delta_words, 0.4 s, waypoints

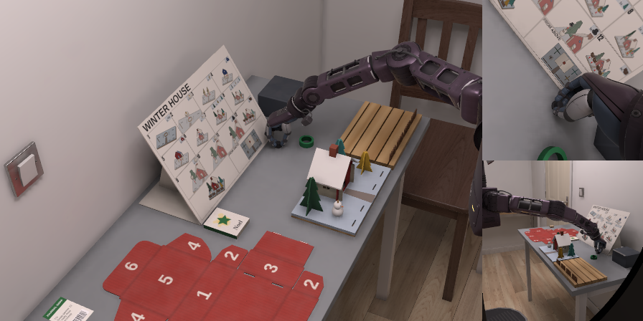R 47 1223 1583, 0 100 0, -97 0 23, 8, tips 13 29 104, 20 50 105, 5 50 105, -8 34 53, -18 33 48. Base. Camera 1242, -3 63 78, 100 5 0

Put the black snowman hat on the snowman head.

R up 16 close 8t500504499i500499500m500498499r500500500l500500500 B500500500
